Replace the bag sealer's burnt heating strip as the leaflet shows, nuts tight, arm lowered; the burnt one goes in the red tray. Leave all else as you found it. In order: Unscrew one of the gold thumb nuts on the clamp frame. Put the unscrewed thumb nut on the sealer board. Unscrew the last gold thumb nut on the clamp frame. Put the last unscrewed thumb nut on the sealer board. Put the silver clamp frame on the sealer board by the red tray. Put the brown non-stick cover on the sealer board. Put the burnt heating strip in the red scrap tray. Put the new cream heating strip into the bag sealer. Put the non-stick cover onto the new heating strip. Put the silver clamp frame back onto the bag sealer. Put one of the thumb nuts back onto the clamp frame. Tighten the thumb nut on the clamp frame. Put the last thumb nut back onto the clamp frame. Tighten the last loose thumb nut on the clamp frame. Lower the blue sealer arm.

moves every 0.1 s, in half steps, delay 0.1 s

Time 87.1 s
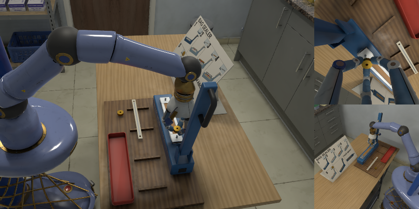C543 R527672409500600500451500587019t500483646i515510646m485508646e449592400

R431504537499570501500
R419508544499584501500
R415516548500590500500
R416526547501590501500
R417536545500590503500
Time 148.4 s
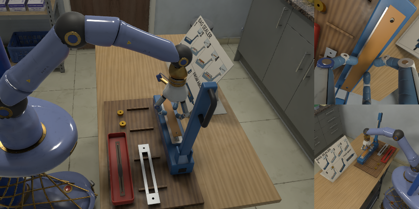C543 R526678433501600498598499519037t500470633i521513632m479513632e449591420

R501502501
R506506503499502501500
R503506503497502500500
R501504501
R501502501499502499500
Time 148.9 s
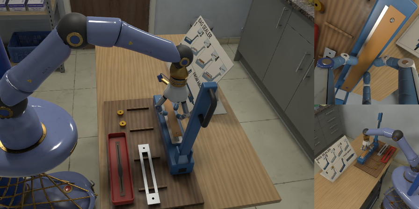C543 R526679433501600496598500518037t500470633i521513632m479513632e449592421

R501504501
hold
R500502500
R500502500497500500500
R500504500
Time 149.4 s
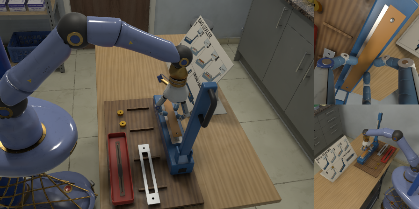C543 R527679433501600496598500518037t500470633i521513632m479513632e450593421

Rt500508497i496497498m505497497
hold
hold
hold
Rm501495499
